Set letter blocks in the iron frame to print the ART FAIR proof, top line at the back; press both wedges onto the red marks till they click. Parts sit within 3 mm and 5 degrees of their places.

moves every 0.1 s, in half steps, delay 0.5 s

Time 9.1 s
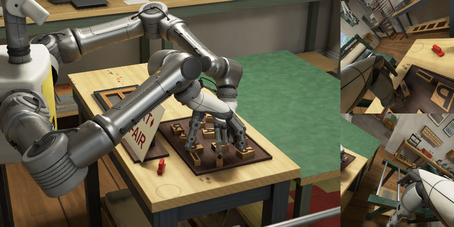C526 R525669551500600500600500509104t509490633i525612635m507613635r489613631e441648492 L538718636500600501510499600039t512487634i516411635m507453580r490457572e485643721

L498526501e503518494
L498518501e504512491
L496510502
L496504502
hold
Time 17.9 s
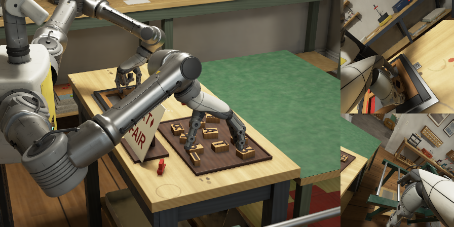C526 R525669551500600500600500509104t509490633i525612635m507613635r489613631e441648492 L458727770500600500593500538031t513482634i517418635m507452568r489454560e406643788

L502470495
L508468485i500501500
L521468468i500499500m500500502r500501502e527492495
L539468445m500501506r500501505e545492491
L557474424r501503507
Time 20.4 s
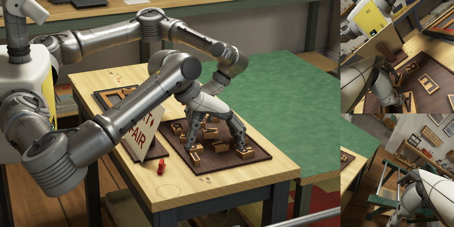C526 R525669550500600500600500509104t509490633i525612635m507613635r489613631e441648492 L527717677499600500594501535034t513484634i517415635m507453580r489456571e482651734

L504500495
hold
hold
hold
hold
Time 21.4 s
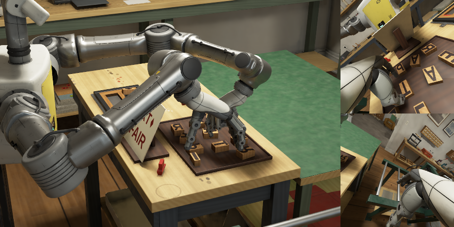C526 R525669551500600500600500509104t509490633i525612635m507613635r489613631e441648492 L541718658500600500594500535034t513484634i517415635m507453580r489456571e490656703

hold
L496510500t499504500i499496500
L496522500500502500500
L496530500
L498532501t500501500i500499500
L496530502
L496526502
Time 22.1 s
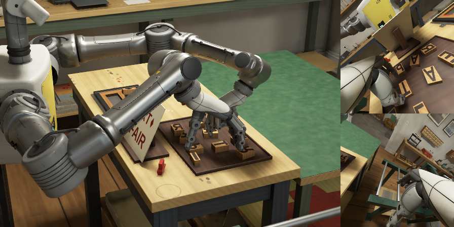C526 R525669551500600500600500509104t509490633i525612635m507613635r489613631e441648492 L540718658500600500594500535034t513484634i517415635m507453580r489456571e490655703

L496518502
L496510502
L496504502
hold
hold
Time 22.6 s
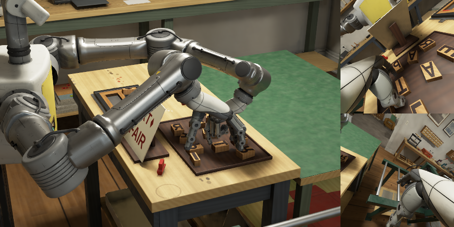C526 R525669551500600500600500509104t509490633i525612635m507613635r489613631e441648492 L541725658500600500594500534039t512488634i516411635m507453580r489456571e491660702

hold
Lt500498500i500504500
Lt501495500i500507500
Lt501491500i500510500
Lt501491500i500511500
Lt501492500i500507500
Lt500498500i501507499m500500499
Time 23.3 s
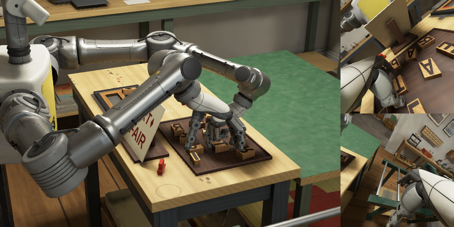C526 R525669551500600500600500509104t509490633i525612635m507613635r489613631e441648492 L541728658500600500594500534039t512488634i516411635m507453580r489456571e491662702

Lt500490498i502514497m500500497r500500497
Lt501483497i503520495m500500496
L496492502t501481497i502518496r500500497
L496476502t502478496i502520495m500500497r500500497
L490454507t502478496m500500497r500500497e498474505
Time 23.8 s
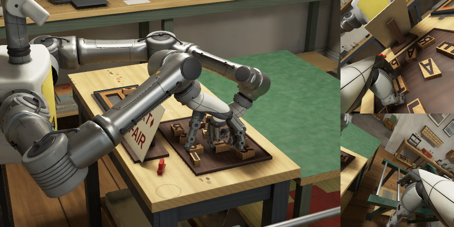C526 R525669551500600500600500509104t509490633i525612635m507613635r489613631e441648492 L541728658500600500594500534029t513482634i516419636m507453580r489456571e491662702

L481436519t502478496m500500497r500500497e496460527
L469438539t501479496m500500497r500499497e490462558
L455458560499498503500t501479496m500500497r500499497e481472583
L441480580t501478496m500500497r500499497e474478603
L429492595t501479496m500500497r500499497e462480616
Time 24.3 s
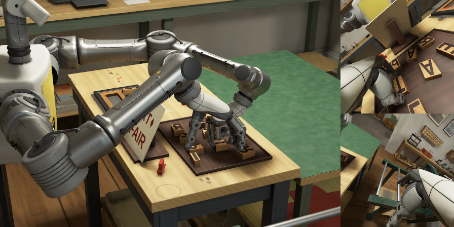C526 R525669551500600500600500509104t509490633i525612635m507613635r489613631e441648492 L541725658500600500594500534029t513482634i517422635m507453575r489456567e491659704

L423498601497500504500t501479496m500499497e455486615
L419498603t501479496r500499499e448488610
L419498603498500505500t501479496r500499499e441494605
L420500604t501479496e437496598
L420500604498498505500t501478496e432490589
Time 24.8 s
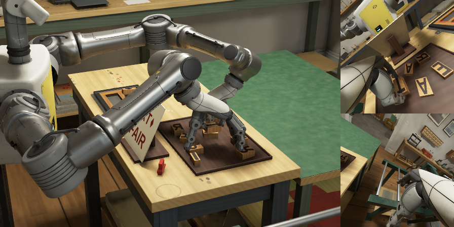C526 R525669551500600500600500509104t509490633i525612635m507613635r489613631e441648492 L532715669500600500594500535028t513482634i516422635m507453571r489455563e487652721

L420500604t501478496
L420498604500500504500t502479496
L420498604500500504500t502479496
L420500604t502478496e417492565
L420500604500500504500t502478496e415490557
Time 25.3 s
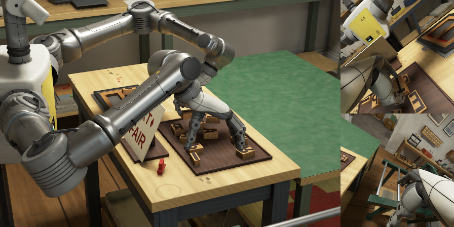C526 R525669551500600500600500509104t509490633i525612635m507613635r489613631e441648492 L513715694499600499594501535029t513482634i516422635m507452568r489454560e472647751

L420498604500500504500t502479496e412492552
L421500602t502479496e411494546
L421500602500500504500t502479496e410492539
L420500604500500504500t502478496e409492533
L424500600500498504500t502478496
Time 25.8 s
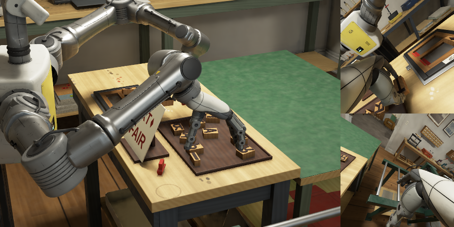C526 R525669551500600500600500509104t509490633i525612635m507613635r489613631e441648492 L493715720497600498593503536029t513482634i516422635m507452568r489454560e450645772

L432500589t502479496
L443506572t502479496
L458518552t502479496
L476524531t502478496
L489522513501500502500t502478496
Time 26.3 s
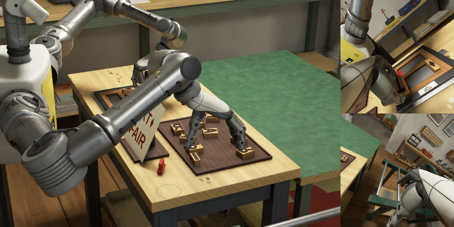C526 R525669551500600500600500509104t509490633i525612635m507613635r489613631e441648492 L473715746495600498593506536029t513482634i516422635m507452568r489454560e425642784

L495516503t502478496
Lt502479496
Lt502479496
Lt502478496
Lt502478496
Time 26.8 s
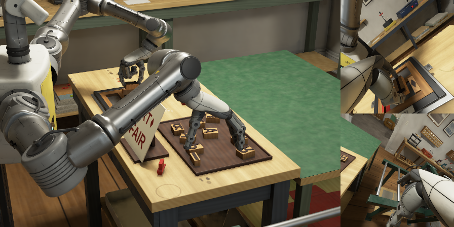C526 R525669551500600500600500509104t509490633i525612635m507613635r489613631e441648492 L461718763494600497593507537029t513482634i516422635m507452568r489454560e411642787

Lt502478496
L500498500t502479496
L501498497t502479496
Lt502478496
Lt502478496i502520496
Lt502478496
Lt502479496
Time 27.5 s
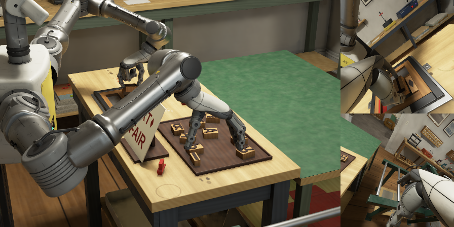C526 R525669551500600500600500509104t509490633i525612635m507613635r489613631e441648492 L460720763493600497593507537029t513482634i516422635m507452568r489454560e411642787

L497500499t502479496
L496506500t502479496i503520495
L496514500498498501500t502479496
L496516500t502479496
L497514499t502479496
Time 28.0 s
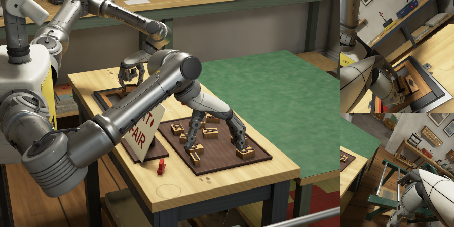C526 R525669551500600500600500509104t509490633i525612635m507613635r489613631e441648492 L461720763493600497593507537029t513482634i516421635m507452568r489454560e411642787

L497510499t502479496
L499508498t502479496
L500504500t502479496
L501502502t502479496
L501502502t502479496
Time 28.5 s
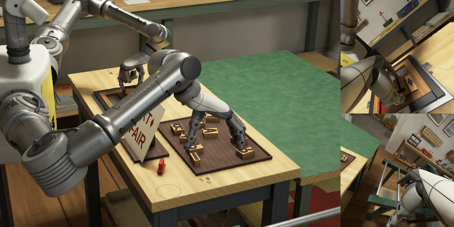C526 R525669551500600500600500509104t509490633i525612635m507613635r489613631e441648492 L460723763493600497592508538029t513482634i517422636m507452568r489454560e412643787

L498504501501500497500t502479496
L496506502503500494500t502479496
L492506502505500488500t502479496
L492506502505500488500t502479496i502521495
L493506504502500492500t502480496
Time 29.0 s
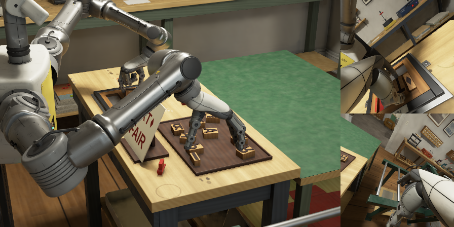C526 R525669551500600500600500509104t509490633i525612635m507613635r489613631e441648492 L461725763493600497592508538029t513482634i517421636m507452568r489454560e412644788

L496506502t502480496
L497504499t502479496
L497504499t502479496
Lt502480496
Lt502480496
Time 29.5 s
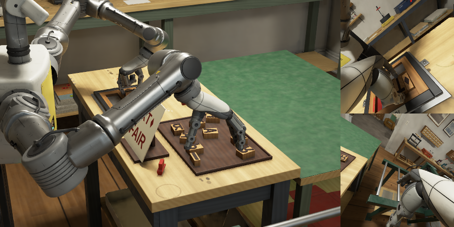C526 R525669551500600500600500509104t509490633i525612635m507613635r489613631e441648492 L460727763499600500593501538029t513481634i516421636m507452568r489454560e409643788

Lt502480496
L498502501t502484498i502515497
Lt501495499i501505499
L500500500t500501500i500499500
L503500501
Li500499500
L503500501502502499500t500501500
L503498501t499503500i500498500
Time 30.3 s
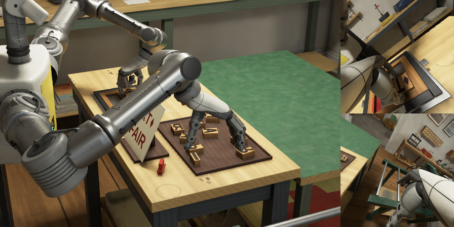C526 R525669551500600500600500509104t509490633i525612635m507613635r489613631e441648492 L460727764500600499593501538029t513482634i516421635m507452568r489454560e409643788

Li500498500
L500496500t500502500
L499486498t500501500
L499476498500498500500
L505468493500494500500
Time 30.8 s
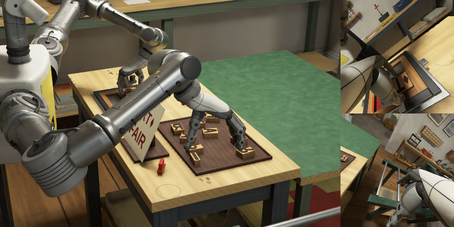C526 R525669551500600500600500509104t509490633i525612635m507613635r489613631e441648492 L461727764500600500593500537033t513483634i516417635m507452568r489454560e409643788

L513466482500486500500i500499500m500501502r500501502
L530466463500470500500t500499500m500501506r500501505
L545470444498454501500m500500506r500503507e535494493
L564480425498440501500m500500507r500502507e543494491
L574492410500428500500m500500506r500501506
